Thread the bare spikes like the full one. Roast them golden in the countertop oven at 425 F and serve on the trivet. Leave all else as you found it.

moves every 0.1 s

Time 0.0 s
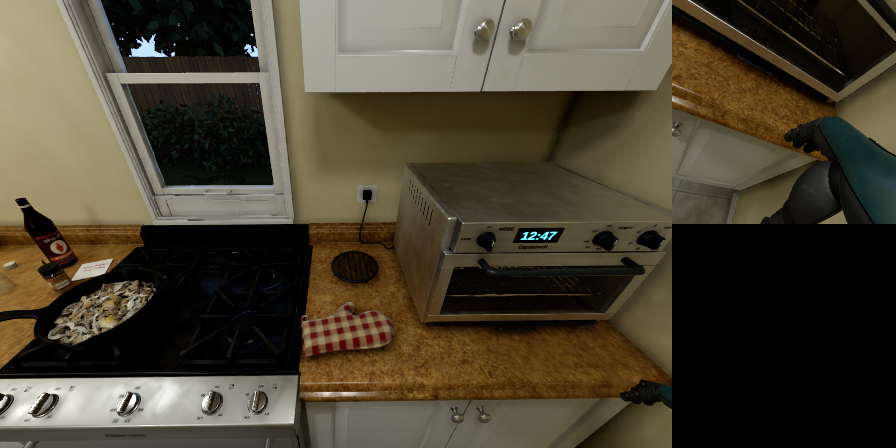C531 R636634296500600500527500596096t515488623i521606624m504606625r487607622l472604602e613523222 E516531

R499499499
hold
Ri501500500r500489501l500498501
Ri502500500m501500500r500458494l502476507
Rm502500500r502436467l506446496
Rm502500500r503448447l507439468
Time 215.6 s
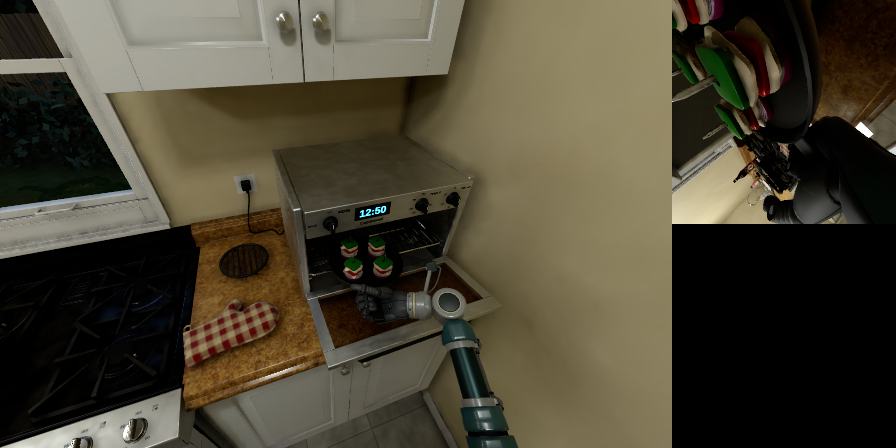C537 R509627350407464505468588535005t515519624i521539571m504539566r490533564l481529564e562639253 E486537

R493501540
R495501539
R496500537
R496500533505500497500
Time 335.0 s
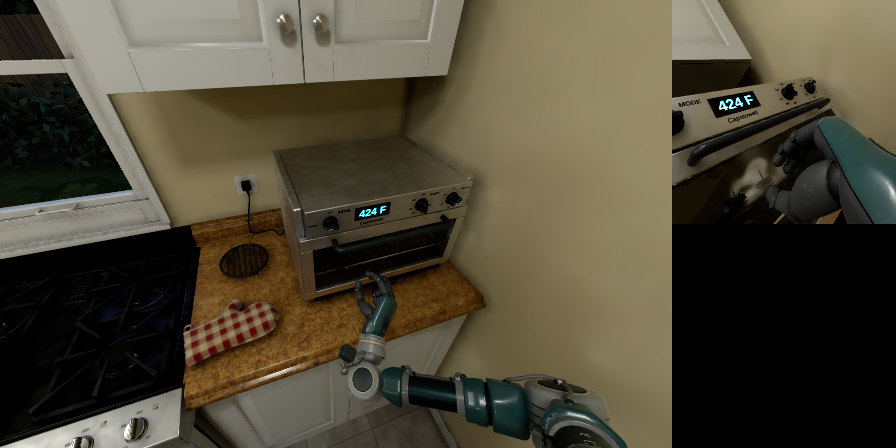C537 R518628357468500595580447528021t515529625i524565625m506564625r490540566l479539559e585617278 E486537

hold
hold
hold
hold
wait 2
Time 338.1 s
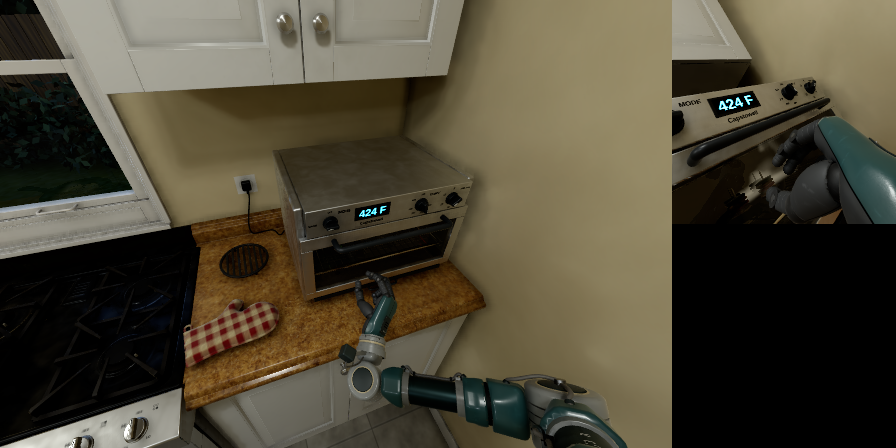C537 R518628357468500595580447528021t515529625i524565625m506564625r490540566l479539559e585617278 E486537

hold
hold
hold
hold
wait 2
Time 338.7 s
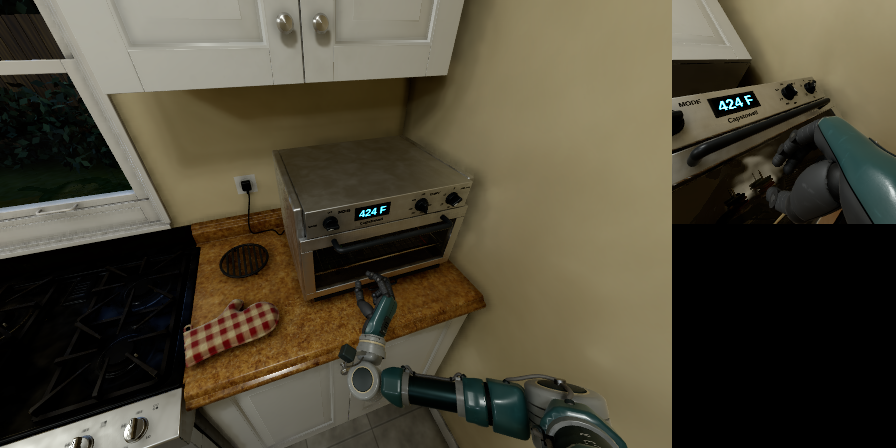C537 R518628357468500595580447528021t515529625i524565625m506564625r490540566l479539559e585617278 E486537

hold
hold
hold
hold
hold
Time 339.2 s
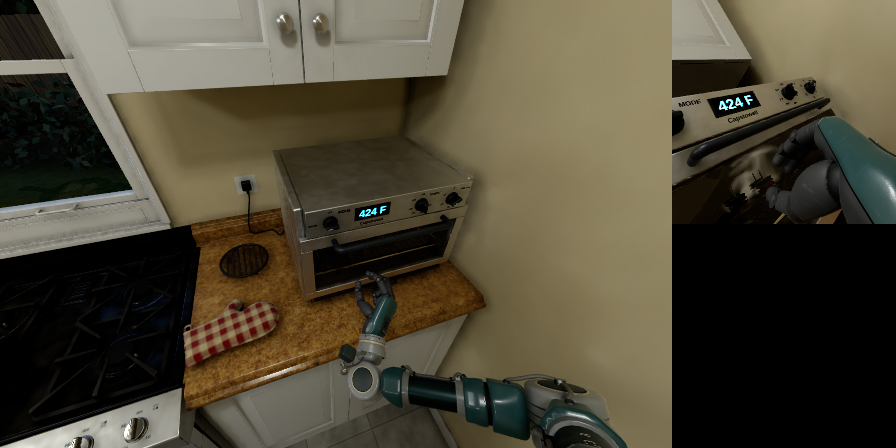C537 R518628357468500595580447528021t515529625i524565625m506564625r490540566l479539559e585617278 E486537

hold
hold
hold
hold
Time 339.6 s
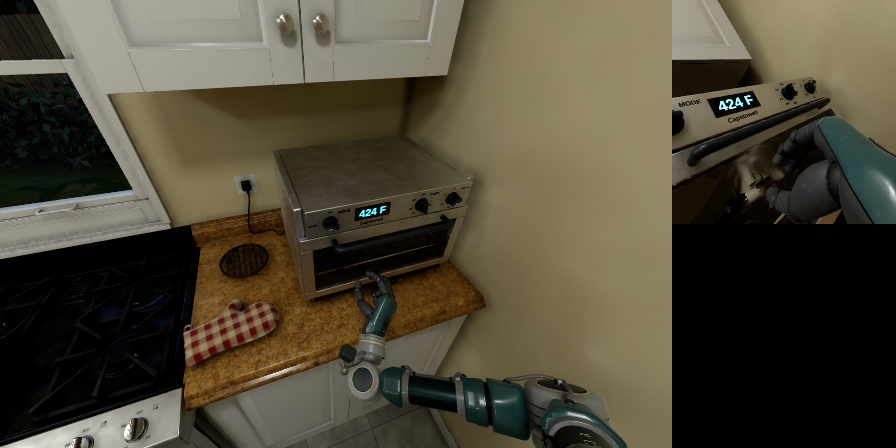C537 R518628357468500595580447528021t515529625i524565625m506564625r490540566l479539559e585617278 E486537

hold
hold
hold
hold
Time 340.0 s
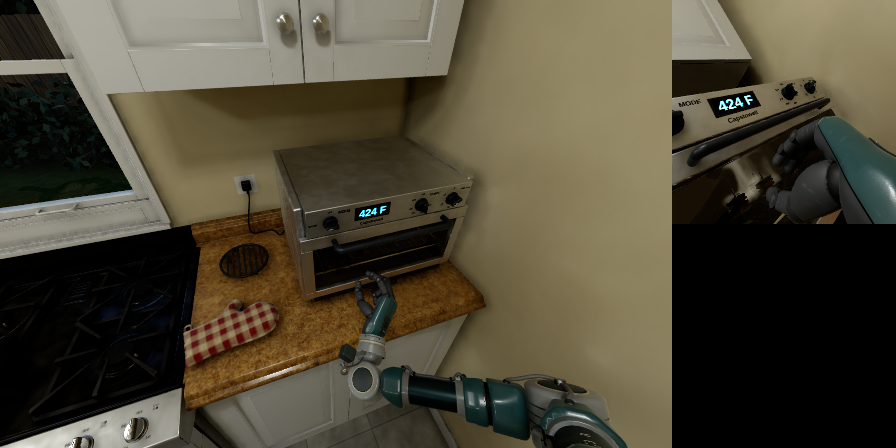C537 R518628357468500595580447528021t515529625i524565625m506564625r490540566l479539559e585617278 E486537

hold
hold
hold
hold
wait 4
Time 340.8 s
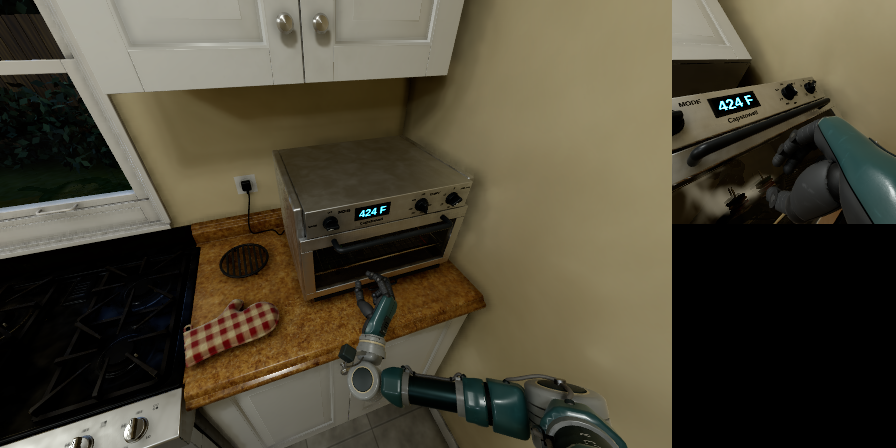C537 R518628357468500595580447528021t515529625i524565625m506564625r490540566l479539559e585617278 E486537

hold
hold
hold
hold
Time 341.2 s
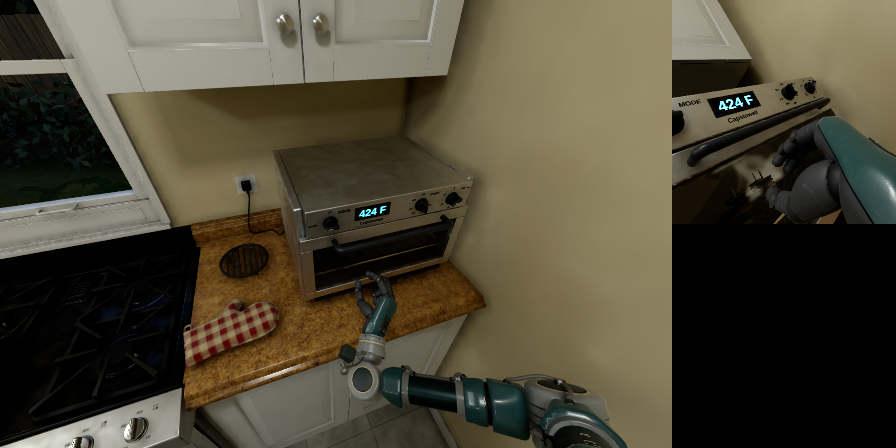C537 R518628357468500595580447528021t515529625i524565625m506564625r490540566l479539559e585617278 E486537

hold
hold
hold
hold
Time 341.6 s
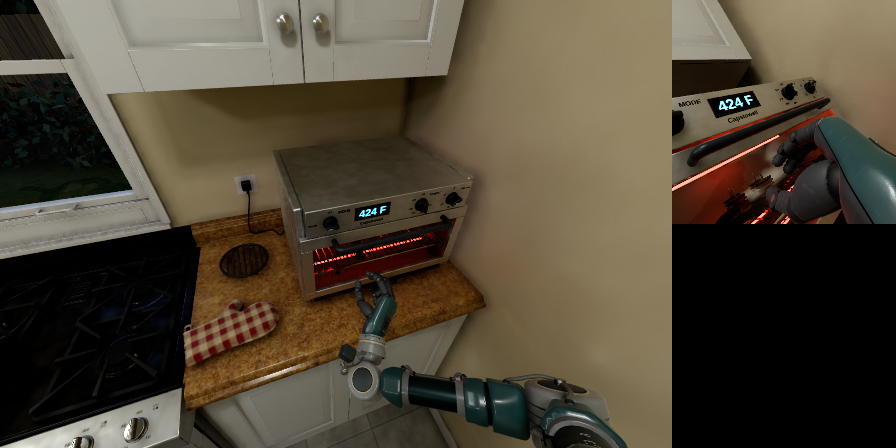C537 R518628357468500595580447528021t515529625i524565625m506564625r490540566l479539559e585617278 E486537

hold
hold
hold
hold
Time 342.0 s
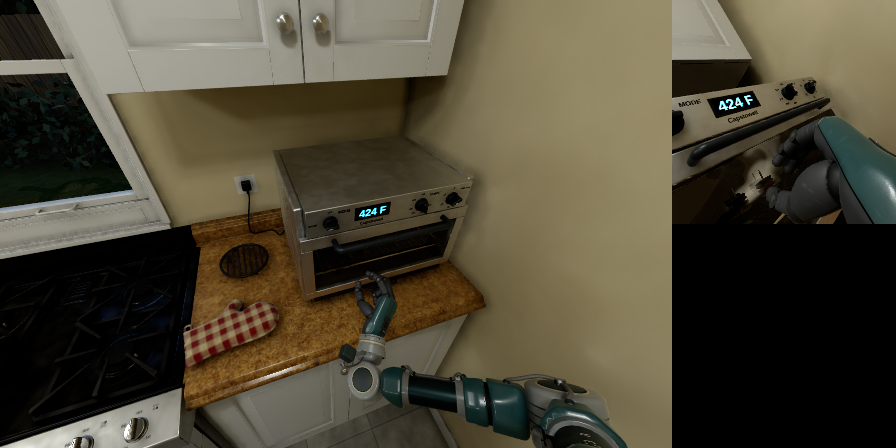C537 R518628357468500595580447528021t515529625i524565625m506564625r490540566l479539559e585617278 E486537

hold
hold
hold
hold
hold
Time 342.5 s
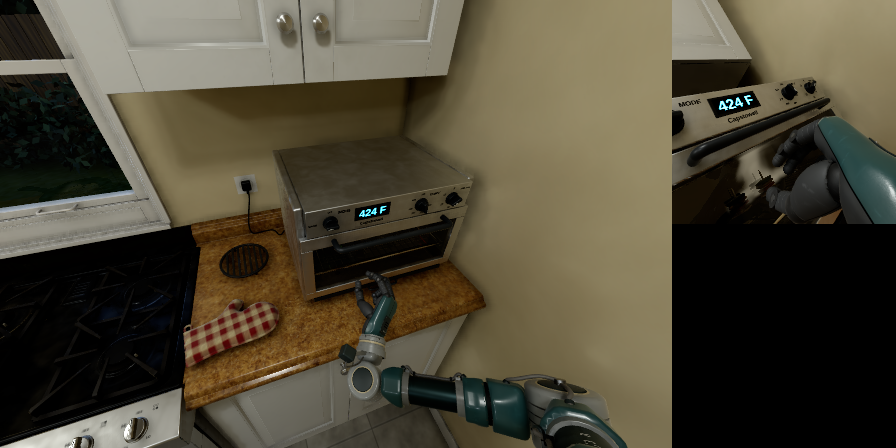C537 R518628357468500595580447528021t515529625i524565625m506564625r490540566l479539559e585617278 E486537

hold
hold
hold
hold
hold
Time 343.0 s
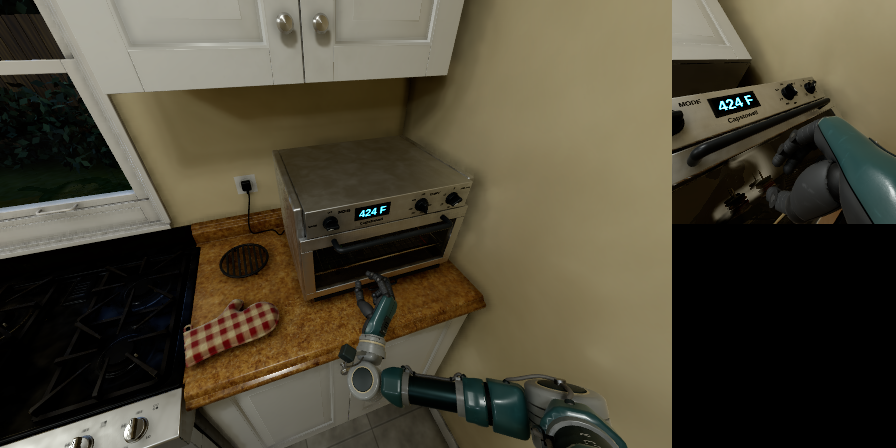C537 R518628357468500595580447528021t515529625i524565625m506564625r490540566l479539559e585617278 E486537

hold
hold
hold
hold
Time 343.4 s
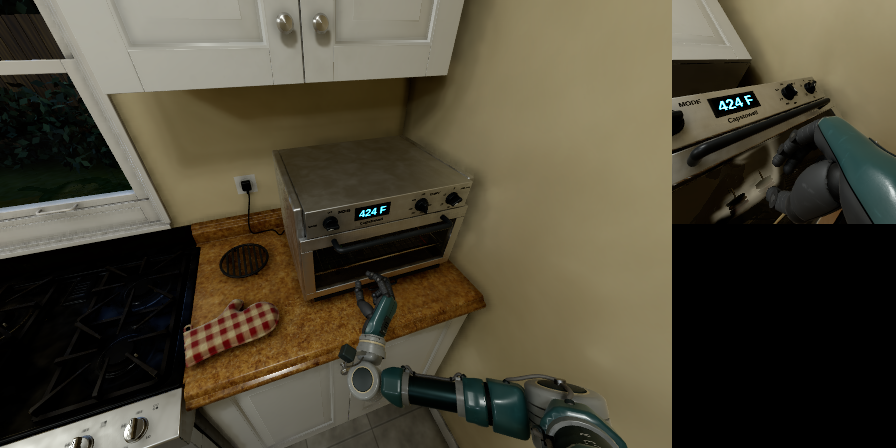C537 R518628357468500595580447528021t515529625i524565625m506564625r490540566l479539559e585617278 E486537

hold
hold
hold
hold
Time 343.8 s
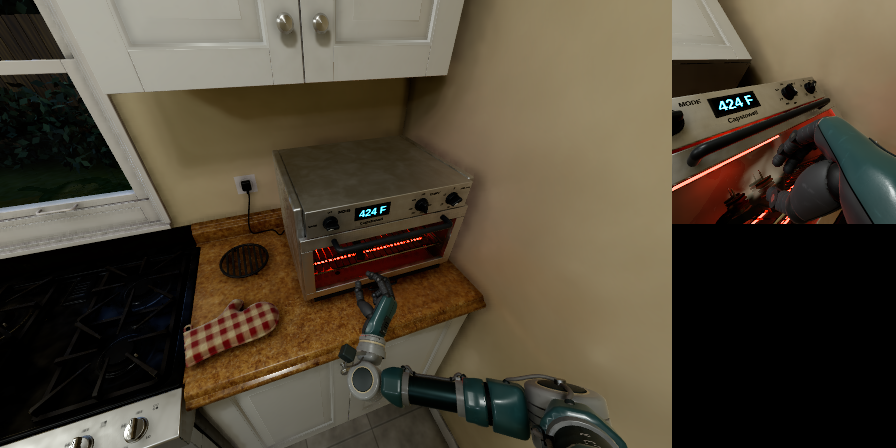C537 R518628357468500595580447528021t515529625i524565625m506564625r490540566l479539559e585617278 E486537

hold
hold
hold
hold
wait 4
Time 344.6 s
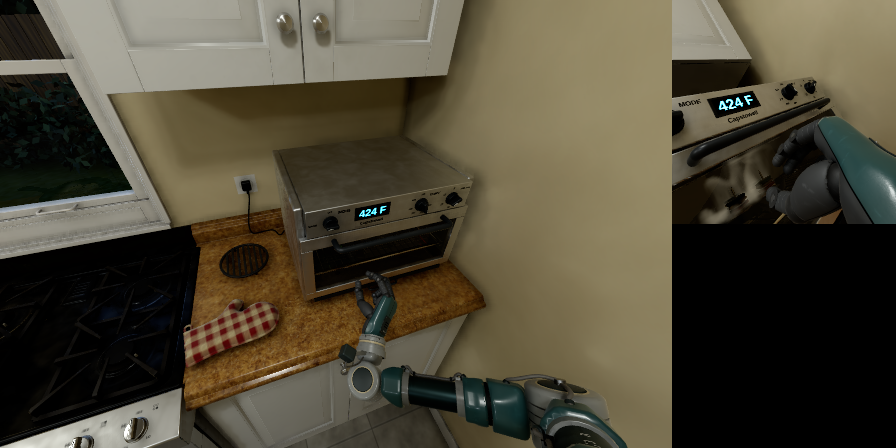C537 R518628357468500595580447528021t515529625i524565625m506564625r490540566l479539559e585617278 E486537

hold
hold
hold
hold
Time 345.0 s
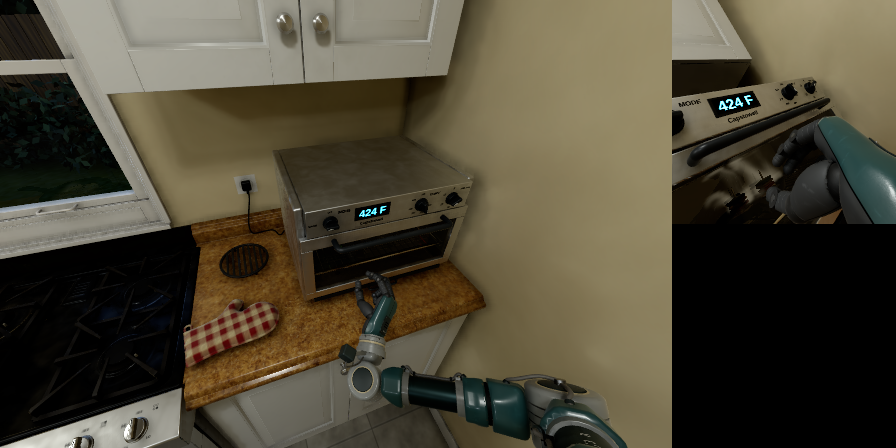C537 R518628357468500595580447528021t515529625i524565625m506564625r490540566l479539559e585617278 E486537

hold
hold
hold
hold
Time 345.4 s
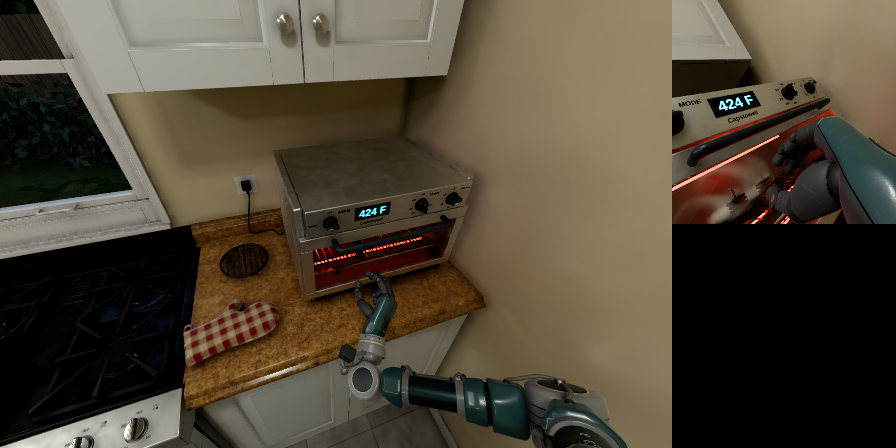C537 R518628357468500595580447528021t515529625i524565625m506564625r490540566l479539559e585617278 E486537

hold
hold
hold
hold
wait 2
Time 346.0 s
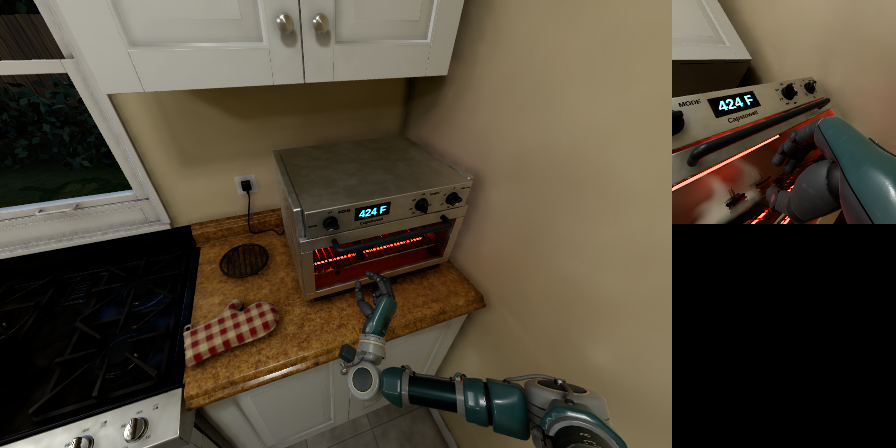C537 R518628357468500595580447528021t515529625i524565625m506564625r490540566l479539559e585617278 E486537

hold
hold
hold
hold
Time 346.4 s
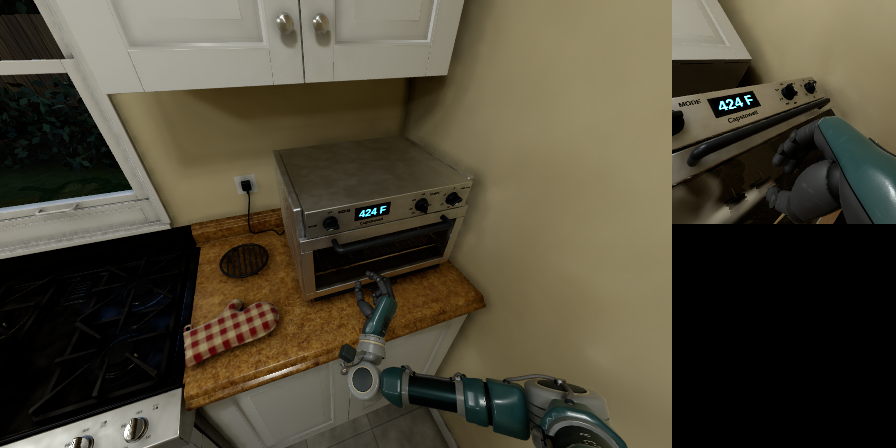C537 R518628357468500595580447528021t515529625i524565625m506564625r490540566l479539559e585617278 E486537

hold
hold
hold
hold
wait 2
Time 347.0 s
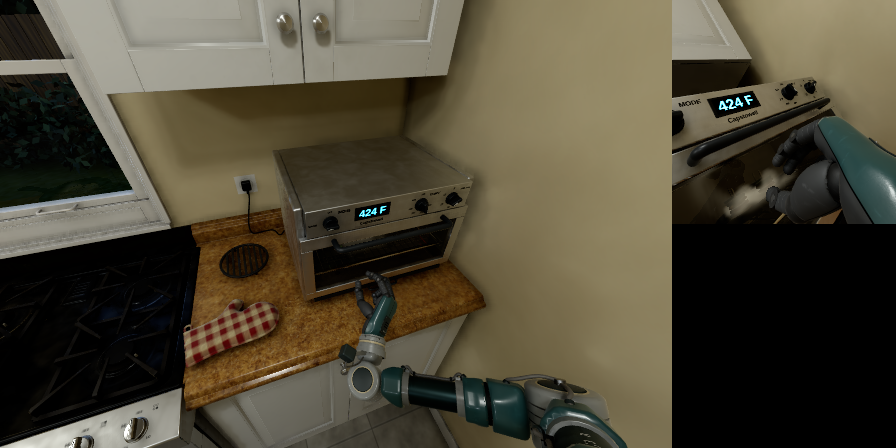C537 R518628357468500595580447528021t515529625i524565625m506564625r490540566l479539559e585617278 E486537

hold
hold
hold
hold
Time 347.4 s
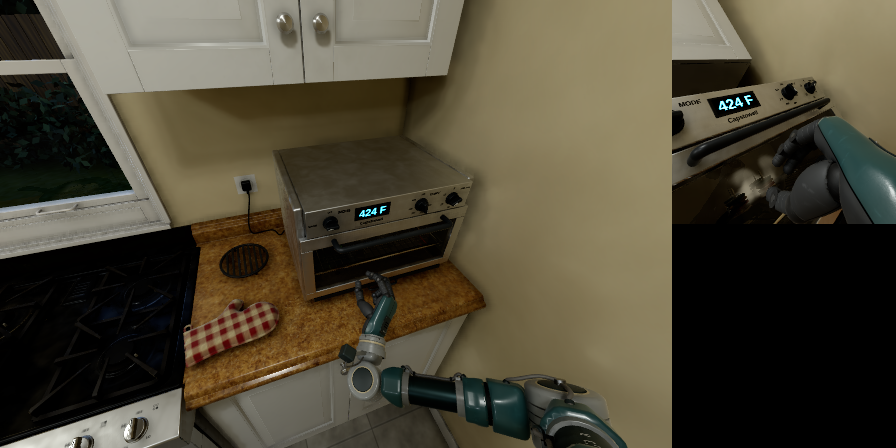C537 R518628357468500595580447528021t515529625i524565625m506564625r490540566l479539559e585617278 E486537

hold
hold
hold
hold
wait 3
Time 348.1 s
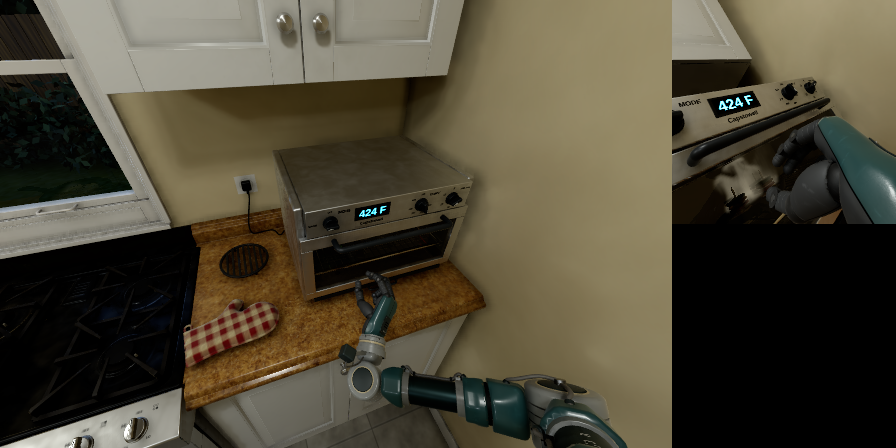C537 R518628357468500595580447528021t515529625i524565625m506564625r490540566l479539559e585617278 E486537

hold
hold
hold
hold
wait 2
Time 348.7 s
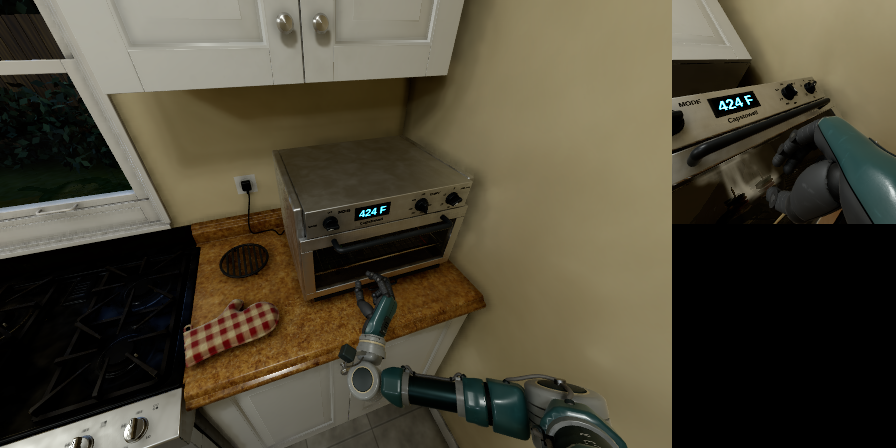C537 R518628357468500595580447528021t515529625i524565625m506564625r490540566l479539559e585617278 E486537

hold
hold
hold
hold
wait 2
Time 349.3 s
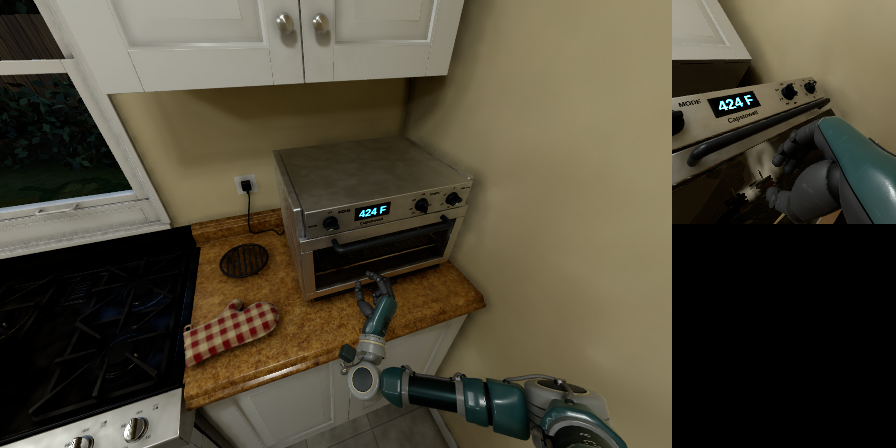C537 R518628357468500595580447528021t515529625i524565625m506564625r490540566l479539559e585617278 E486537

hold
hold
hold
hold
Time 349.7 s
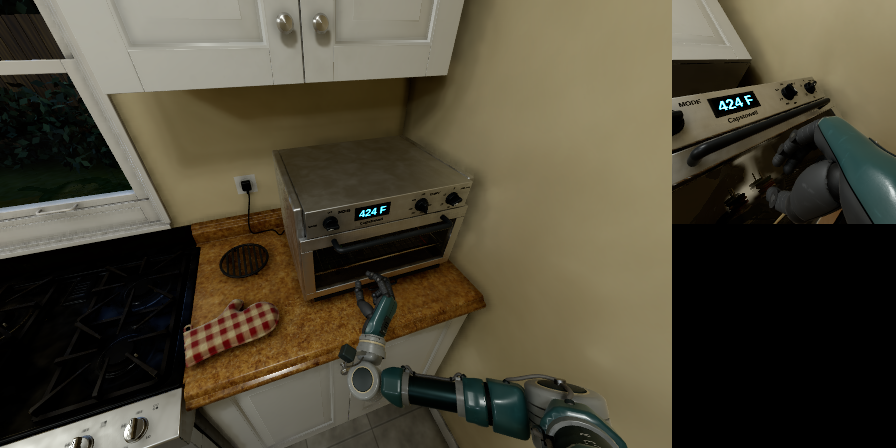C537 R518628357468500595580447528021t515529625i524565625m506564625r490540566l479539559e585617278 E486537

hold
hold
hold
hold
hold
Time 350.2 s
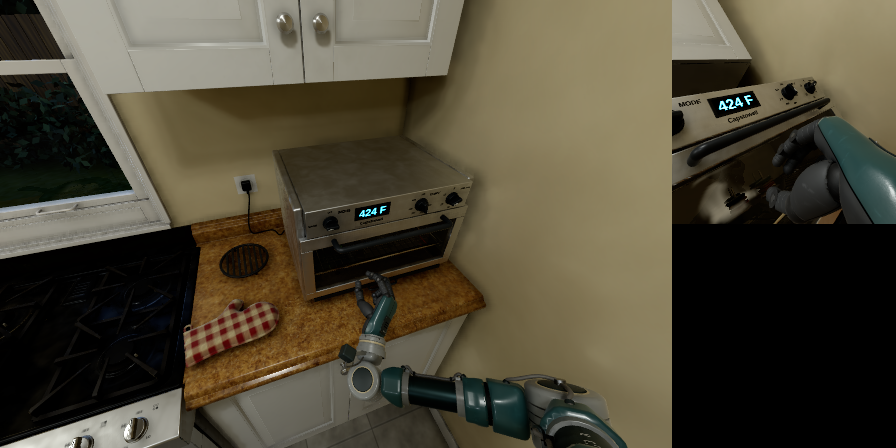C537 R518628357468500595580447528021t515529625i524565625m506564625r490540566l479539559e585617278 E486537

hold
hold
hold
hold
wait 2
